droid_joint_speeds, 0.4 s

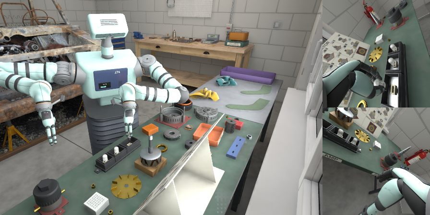R joints -26 99 35 144 85 -73 82, 374 -321 113, -12 0 -99, 99 0 -12, 81, tips 13 -10 103, 18 89 104, 3 90 105. L joints 77 34 -62 124 78 -122 120, 455 -7 86, 0 1 -100, -97 25 1, 11, tips 13 -29 104, 20 -52 105, 4 -53 105. Torso joints 142. Base. Camera 1235 -213 606, -81 39 -43, 43 90 1

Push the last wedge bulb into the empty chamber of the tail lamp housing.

[0.00, 0.00, 0.00, 0.00, 0.00, 0.00, -0.01, 0.00, 0.000, 0.000, 0.000, 0.000, 0.000, 0.000, 0.000, 0.000, 0.000, -0.08, -0.04, -0.06, -0.04, -0.16, 0.07, -0.04, 1.00, 0.000, 0.000, 0.000, 0.000, 0.000, 0.000, 0.000, 0.000, 0.000, 0.000, 0.000, 0.000, 0.000]
